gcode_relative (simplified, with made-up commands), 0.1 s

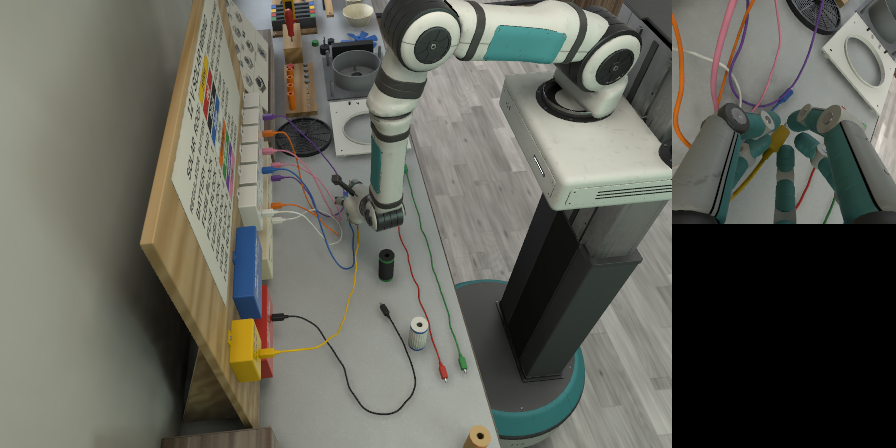R 489 -115 115, 19 -76 -62, -97 -5 -24, 23, tips 0 -19 147, 18 -6 146, 11 15 146, -11 17 147, -19 -8 147. Base. Camera 561 767 1059, -1 -65 -76, -100 8 -5

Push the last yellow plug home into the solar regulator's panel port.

G91 G1 X-2.8 Y3.9 Z14.2 A0.0 B-0.2 C2.5 S20.2
